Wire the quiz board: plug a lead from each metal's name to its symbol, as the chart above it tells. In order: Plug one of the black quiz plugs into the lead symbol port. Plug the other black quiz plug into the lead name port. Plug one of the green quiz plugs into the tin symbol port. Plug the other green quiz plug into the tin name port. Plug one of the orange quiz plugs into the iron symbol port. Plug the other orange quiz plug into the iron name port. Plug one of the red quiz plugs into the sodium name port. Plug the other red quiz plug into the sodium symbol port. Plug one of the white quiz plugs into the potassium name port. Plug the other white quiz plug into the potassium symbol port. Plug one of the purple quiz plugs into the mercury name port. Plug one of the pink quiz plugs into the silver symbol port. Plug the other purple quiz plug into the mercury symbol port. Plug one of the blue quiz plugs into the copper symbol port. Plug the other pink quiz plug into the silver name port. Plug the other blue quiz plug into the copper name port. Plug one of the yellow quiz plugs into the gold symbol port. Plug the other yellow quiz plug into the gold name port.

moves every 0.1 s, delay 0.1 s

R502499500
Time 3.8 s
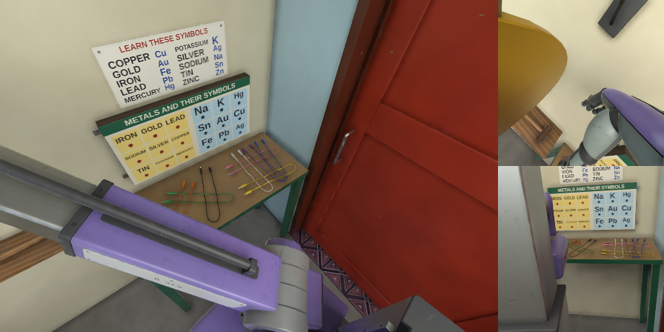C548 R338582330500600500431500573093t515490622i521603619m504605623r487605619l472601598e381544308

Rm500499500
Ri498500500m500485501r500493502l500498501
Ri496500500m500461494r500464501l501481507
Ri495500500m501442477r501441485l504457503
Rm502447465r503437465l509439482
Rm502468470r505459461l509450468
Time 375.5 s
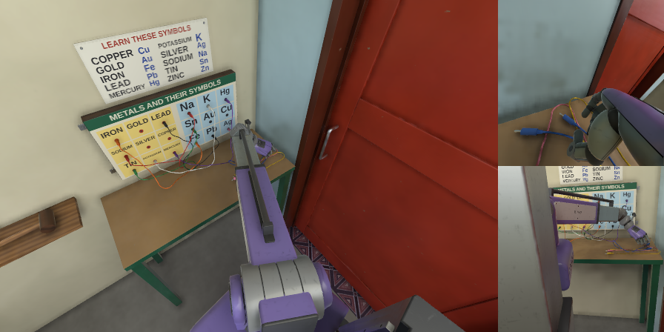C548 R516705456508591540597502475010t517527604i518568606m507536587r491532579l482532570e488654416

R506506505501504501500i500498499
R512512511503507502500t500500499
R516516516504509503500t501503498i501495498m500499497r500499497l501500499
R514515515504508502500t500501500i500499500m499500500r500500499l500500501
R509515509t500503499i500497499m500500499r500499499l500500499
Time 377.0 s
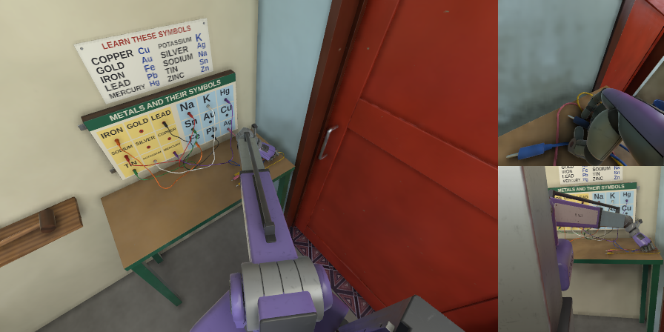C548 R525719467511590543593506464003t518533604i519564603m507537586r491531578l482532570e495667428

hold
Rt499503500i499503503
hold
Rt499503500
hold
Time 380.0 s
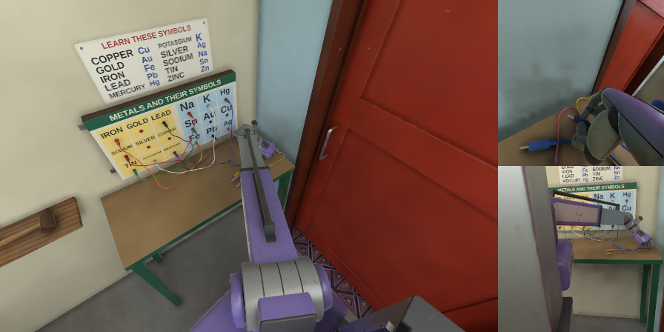C548 R522712463510590543593507464000t518540603i519562604m507533572r492529565l483531557e493660424

R504493493501501500500
R506487489501501501500
R506483486500501503500
R505480484498499507500
R503479484497498511500
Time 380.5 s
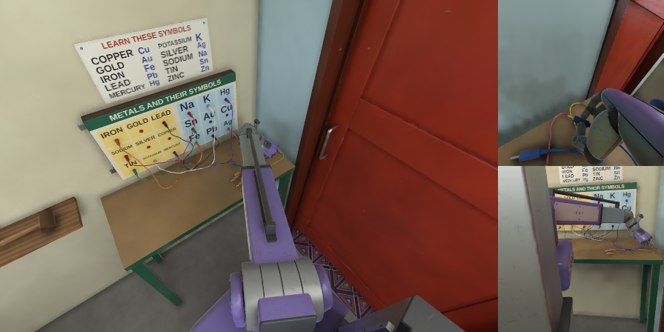C548 R524706458507590543592510463000t518540603i519562604m507532572r492529565l483531558e496654419

R501480485496497513500
R499482487495497514500
R497483488495496514500
R497483489496495513500
R496484490496494513500l500500502
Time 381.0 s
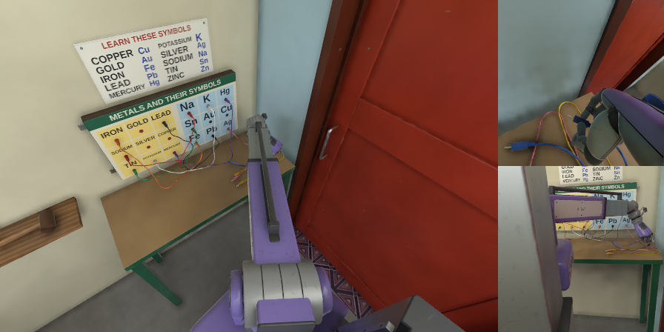C548 R523698451484592536590528467000t518540603i519562604m507532572r492529565l483531558e505641414

R494484491497494514500
R493485491497493514500
R492485491498493514500t501504499i501496499l501500501
R492485493499493513500t500503499i500497499m500500499r499500498l501500500
R491486494499493513500
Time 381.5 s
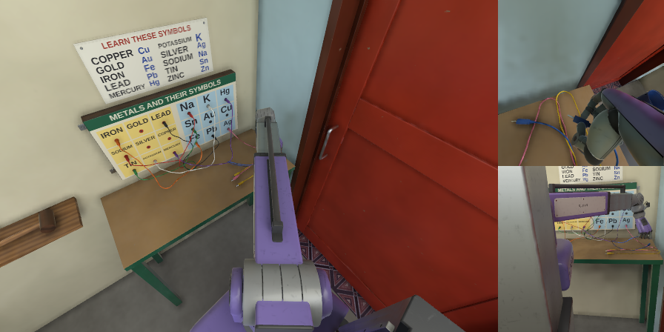C548 R519691447461587530585547475000t518540603i519562604m507532572r492529565l483531558e513632410

R490486495500492513500
R489486495500491513500
R489487496500491513500
R488487497500491512500
R488488498501491512500
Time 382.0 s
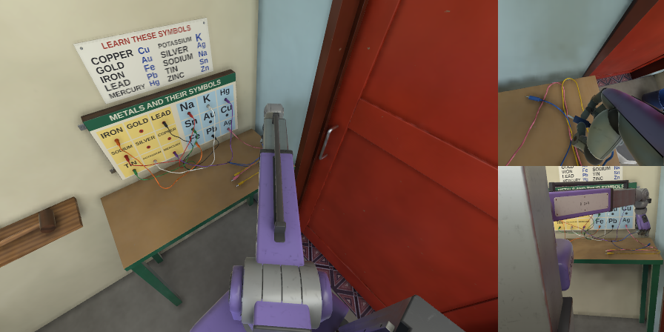C548 R512684445440576523576564487000t517540603i518562604m507532571r492529565l483531558e518627409

R488488499502491512500
R487489500502491513500m500500501
R486489501502491512500
R485489503502491512500l501500501
R485489504503491512500t501502499
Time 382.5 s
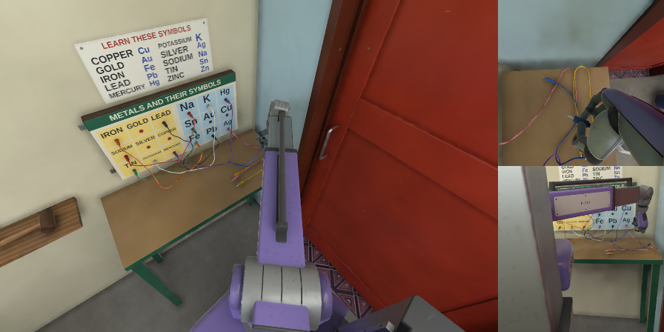C548 R505678445423562515563578499000t517540603i518562604m507532572r492529565l483531558e523625409

R485490505503490512500t501503498
R485491506503490512500t501504498i501496498m500500499
R484492508503490511500t501503498i501497498m500500498l501500500
R482492510504491511500m500500499
R479491513504491510500t500502499
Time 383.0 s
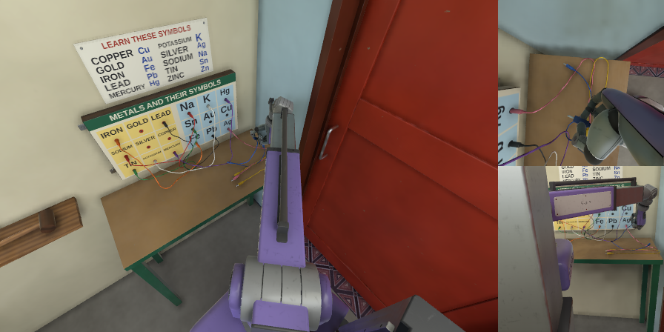C548 R497674449412546504547588513000t518540603i519562604m507532571r492529565l483530557e525626414

R476491517504491509500t500503499
R474491521503492507500t500502499i500497499
R474492523502493504500t501503499i500496499
R474493525501495502500i500497499m500500499
R475495526501496500500m500501500
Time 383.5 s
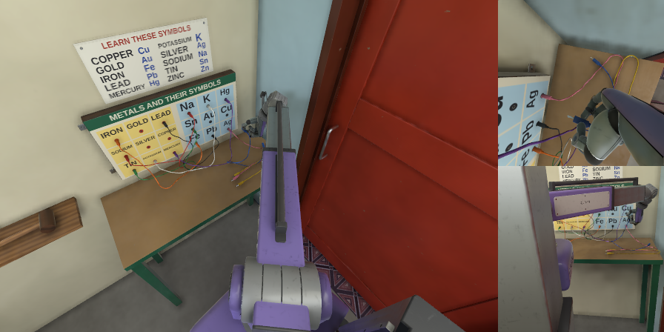C549 R485670458408538494536591522000t518540603i518562604m507532571r492529565l483530557e520625426

R476496527501497500500m500500501l501500501
R476496527501497500500m500500501
R479497525501497500500
R482498522501497500500m500500501r500501499
R487498517l501501502
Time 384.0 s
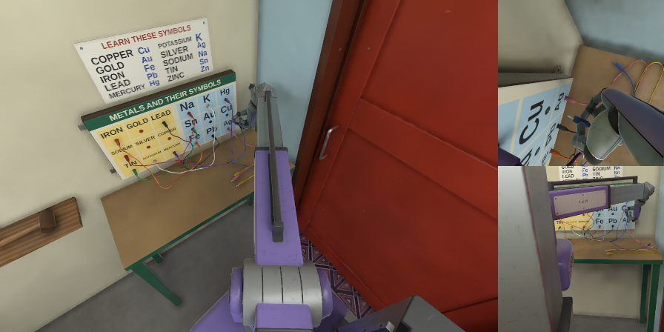C549 R474669471408538489535590525000t518540603i518562604m507532572r492529565l483530557e511624440

R491498512500499500500
R495499506
R498499502
hold
hold
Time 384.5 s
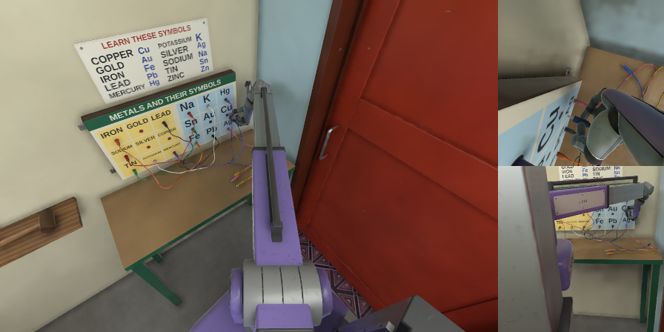C549 R472669474408538488535590525000t518540603i518562604m507532572r492530565l483531558e509624445

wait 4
R500499498
hold
hold
hold
R498498501503501503500t500504498i501496498
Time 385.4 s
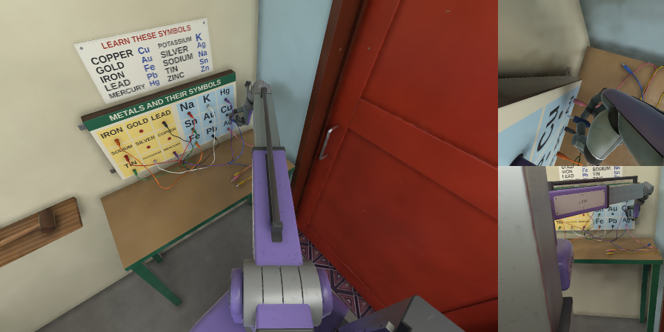C549 R472669474408538488535590525000t518540603i518562604m507532572r492530565l483531558e509624444

R495497503506502504500t500505497i501495497m500500499l501500500
R495498503505501504500
R495498503m500500498r500500498l501500499
R497499504
R497499504
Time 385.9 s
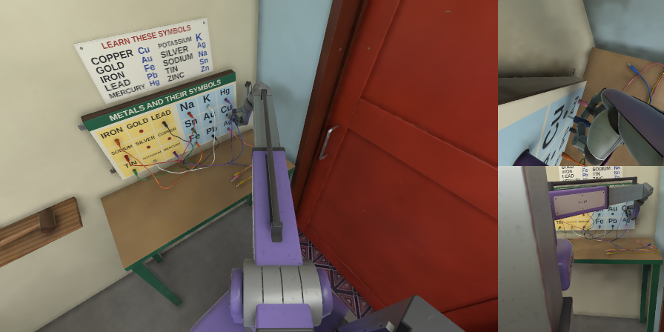C549 R470668476407535491531590529000t517540603i519562604m507532571r492530565l483531557e509625444

hold
R499499500
hold
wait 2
R499499500499501499500t502506497i501494497
R498499501498502498500t502508496i502492496
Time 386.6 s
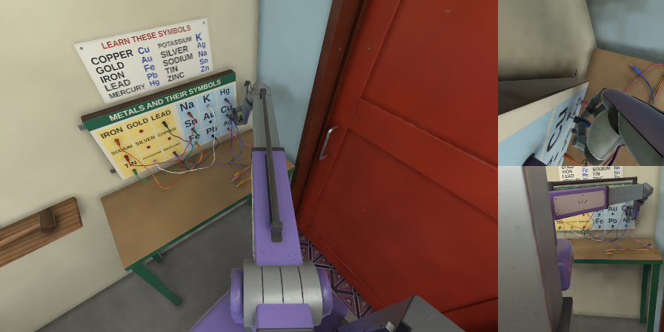C549 R469668477407535492531590529000t517540603i519562604m507532570r492529564l483531557e508625444

hold
Rt502511494i502490495
R498499501t503513492i502488493
R497499502t503515491i502487492
R496499504t504517488i502485490
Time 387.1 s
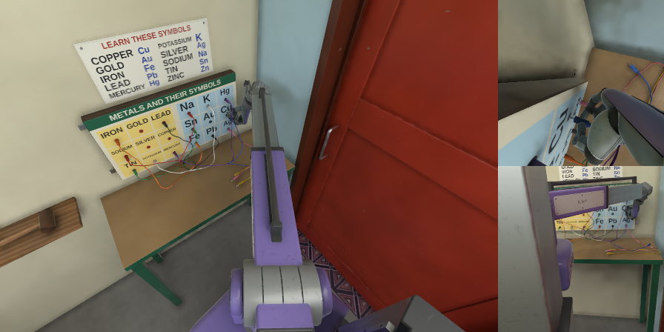C548 R469668478407536493533590527000t517540603i520560603m507532570r492529564l483531557e507625445

R496498504t504518486i502484489
R496499504t505519485
R495499504i502485491
hold
hold
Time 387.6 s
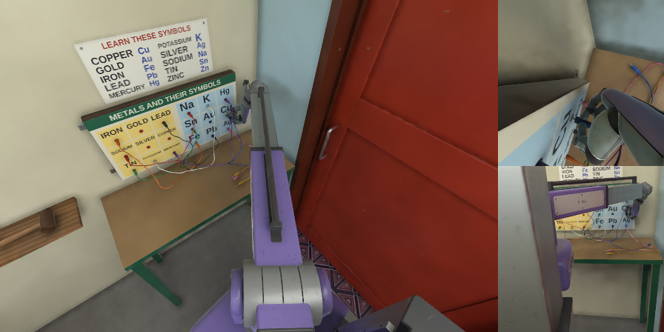C548 R471670482407536492533590527000t516541603i519559602m507532570r492529564l483531557e509627450

R496500503
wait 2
R499499500
R501498498t505515489i502489494
R502498498t502506496i501496498
Rt499500500i500501500r499500500l501500500
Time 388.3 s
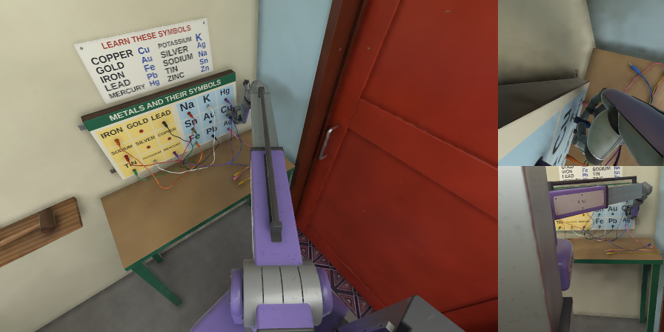C548 R468668478407536493533590527000t517541604i519560602m507532570r492529564l483531557e507624445

R500499499t499499500r499500500l501500500
Rt499499500i500501500r501500500l500500501
Rt500499500r501500500l500500501
Rt500498500i500501500l500500501
Rt499498501l500500499
R501499498r499500499
R503500495t499500499i499501500
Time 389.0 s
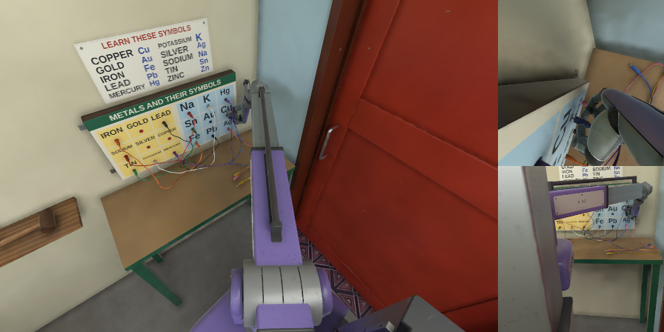C549 R469668478407536492533590527000t516537604i519562603m507532570r493529565l483531557e507625445

R505501492
R507502489500503500500t501500499m500500501r500500501l500500501
R507502489499506500500t501498500i500499500m500500503r500500503l500500502
Ri500498500
Rt501497500i500499501m500501503r500500503l500501504
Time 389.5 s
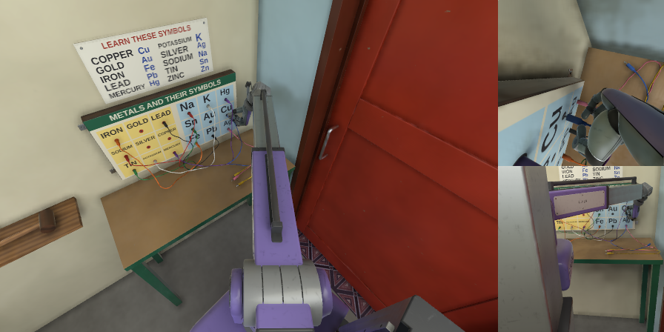C549 R471669475407536497534591525000t516536604i518563603m507532572r492529566l482531557e509625440

R500500499m499502510r499501508l500500509
Rt502501500i500500501m499504514r499502511l500501512
Rt501504500i500497500l500501510
Ri500496500
Rt500504500
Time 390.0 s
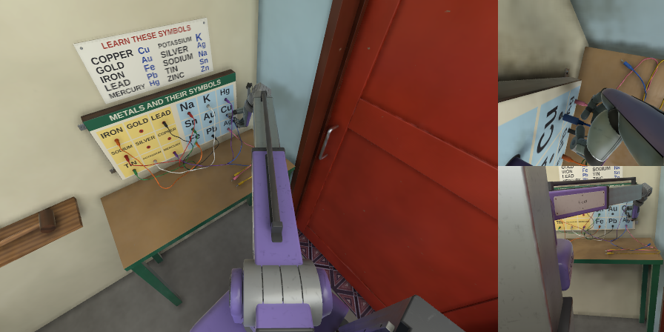C549 R471669474407536497534591525000t517537604i519561604m506536586r491531578l482532569e509626440

Rt500499500i500496499
Rt500497500i500496499
Ri501496499
Ri500496499
Ri500496499
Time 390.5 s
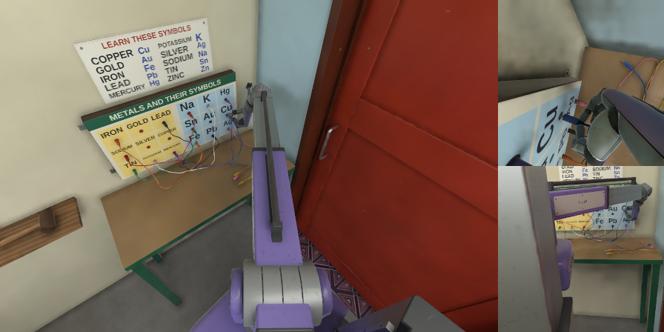C549 R471669474407536497534591525000t517535604i519556603m506536587r491531579l482532570e509626440

Ri500500501
Rt501509496i501493496m500499498r500499497l500500499
Rt502517491i503487490m500498496r500499496l501499497
Rt503522486i504483484l502499496
R499498501t503521486i504483485m500498496r500499496l502499496
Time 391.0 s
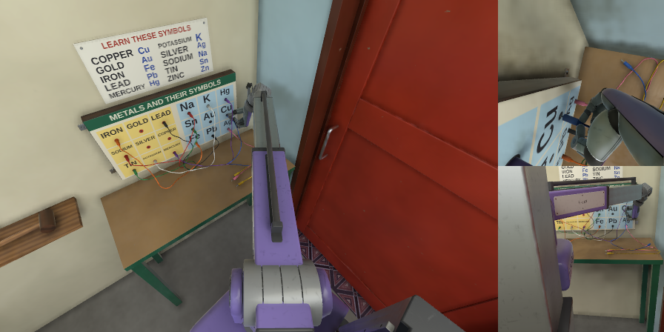C549 R471669474407536497534591524000t517538603i520553602m506535584r492531576l482531568e509626440

R498498502t502517489i503486489m501498496r500499496l502500496
R496498503t502512493i502490494m501499496r500499496l501499496
R495498504t503515491i503488492m500499496r500499496l501499496
R494498505t503517489i503486489m500499496r500499496l501499496
R494499505t504519487i504484488m500499496r500499496
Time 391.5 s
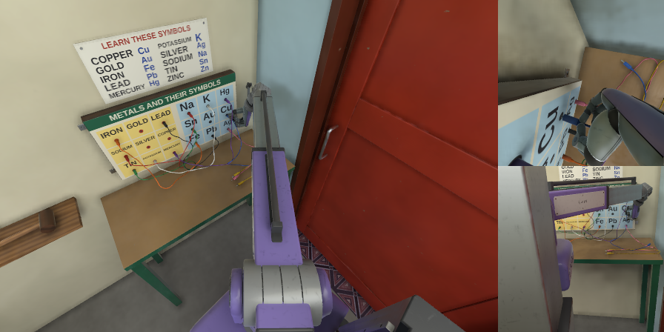C548 R474671479407536497534591524000t517539604i520553602m507533578r492529572l484530562e511627445

R493499506t504520485i504483486m500499496r500499496l500500498
R494499505m500499496r500499496
R493498505m500500496r500499496l500501499
R492498506r500500496l500501499
hold
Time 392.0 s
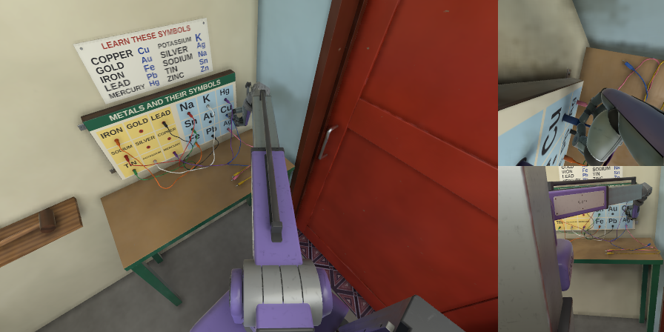C548 R473671480407536497535591524000t517539604i520553602m507532573r492528567l483530558e510628446

Rt504520485m500500498l500501499
hold
Rr500501497
R492499507
R495499504
R499498500
R501498498t504518488i504485488m500500501r499500500l500500502
R501498498t502509495i501494496m500500505r499500503l501500506
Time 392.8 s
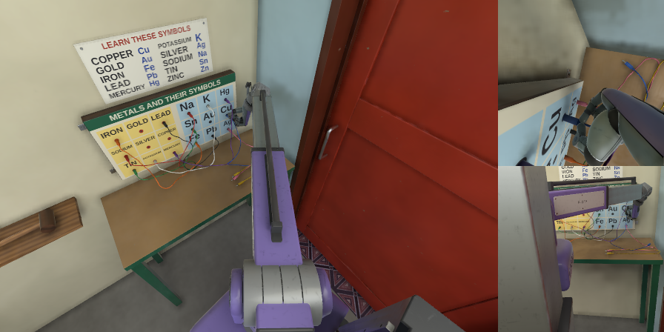C548 R473671480407536498534591524000t517539604i520553602m507532570r492529564l483531556e510627445

Rt501497499i499507501m500502509r499501510l500500511
Rt500492501i498512503m499504514r500501507l500501509
Rt500492501i498513503l500501506
Rt501492502r500501503
Rt500497500i499503501m500501503l500501502
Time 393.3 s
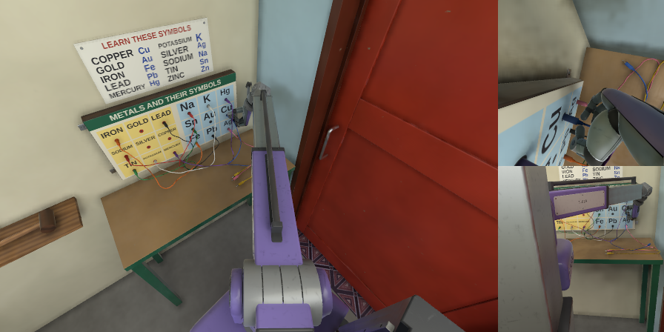C549 R471669475407536497534591524003t517532604i518565605m506536584r492530573l482532565e508625441

Ri500499500r500501503l500501502
R504498500t500498499i500501500r500501503l500501502
R511495502m500500501l500501502
R516494498500501500500l500500503
R517495488500502500500l500500503
